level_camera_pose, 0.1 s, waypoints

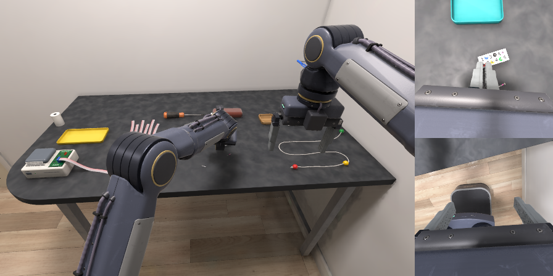R 215 317 373, 0 100 0, 100 0 -6, 110. L 48 525 630, 1 82 57, 100 2 -5, 4. Camera 558, 0 62 79, 100 0 0
R554579343500600500600500494110 L512631407501582557600502495004

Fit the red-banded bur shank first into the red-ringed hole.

L512631407501582557600502495000
